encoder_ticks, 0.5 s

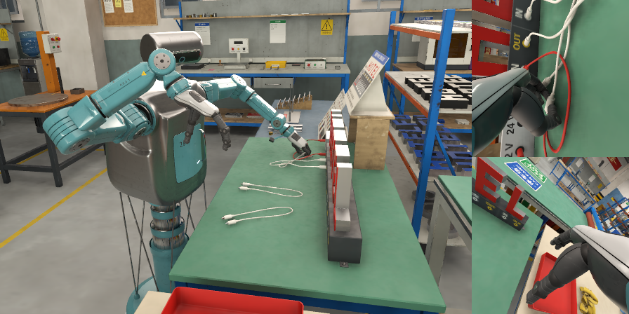R joints 145 79 -97 120 93 -91 41, 415 -356 371, 0 0 -100, 100 0 0, 96, tips 15 -12 123, 21 106 124, 4 106 125. L joints 98 90 -130 86 92 -4 -43, 441 616 -2, 25 45 -86, -88 48 -1, 3, tips 17 -34 105, 18 -61 106, 6 -44 74. Torso joints 286. Base. Camera 876 -1178 675, -39 85 -35, 91 41 -3
3697,2948,940,3417,3102,1014,2516,96,15,-12,123,21,106,124,4,106,125,3168,3072,574,3024,3091,2007,1564,3,17,-34,105,18,-61,106,6,-44,74,286,0,0,2048

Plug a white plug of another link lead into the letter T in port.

3697,2945,939,3416,3102,1014,2517,96,15,-12,123,21,106,124,4,106,125,3163,3064,571,3014,3150,2010,1507,0,20,-52,96,22,-42,97,6,-44,69,286,0,0,2048
